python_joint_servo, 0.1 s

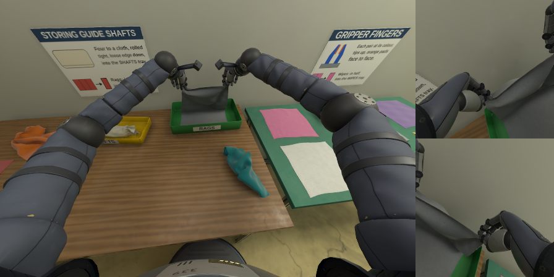R joints 91 21 -84 60 61 -50 38, 784 -95 1035, 25 10 -96, 95 17 27, 0, tips 18 47 122, 26 56 126, 5 53 125, -13 49 122, -28 51 109. L joints 79 21 -62 70 36 -69 48, 761 116 1035, 27 -4 -96, -96 -4 -27, 0, tips 16 -57 117, 25 -46 124, 3 -51 125, -12 -47 122, -27 -49 110. Torso joints 656. Base. Head 0 48. Camera 129 0 1366, 67 0 -74, 0 -100 0
right.servo_j([1.588, 0.362, -1.468, 1.041, 1.058, -0.866, 0.667])
right.gripper.move(0.000)
right.move_thumb(0.018, 0.047, 0.122)
right.move_index(0.026, 0.056, 0.126)
right.move_middle(0.005, 0.053, 0.125)
right.move_ring(-0.013, 0.049, 0.122)
right.move_little(-0.028, 0.051, 0.109)
left.servo_j([1.375, 0.367, -1.089, 1.228, 0.623, -1.202, 0.841])
left.gripper.move(0.000)
left.move_thumb(0.016, -0.057, 0.117)
left.move_index(0.025, -0.046, 0.124)
left.move_middle(0.003, -0.051, 0.125)
left.move_ring(-0.012, -0.047, 0.122)
left.move_little(-0.027, -0.049, 0.110)
torso.move(0.656)
base.move(0.000, 0.000, 0.000)
head.move(-0.001, 0.838)

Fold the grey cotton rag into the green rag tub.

right.servo_j([1.583, 0.376, -1.465, 1.068, 1.100, -0.928, 0.653])
right.move_thumb(0.019, 0.069, 0.109)
right.move_index(0.020, 0.038, 0.117)
right.move_middle(0.004, 0.047, 0.121)
left.servo_j([1.370, 0.370, -1.078, 1.242, 0.678, -1.266, 0.828])
left.move_thumb(0.019, -0.069, 0.110)
left.move_index(0.020, -0.036, 0.119)
left.move_middle(0.004, -0.044, 0.121)
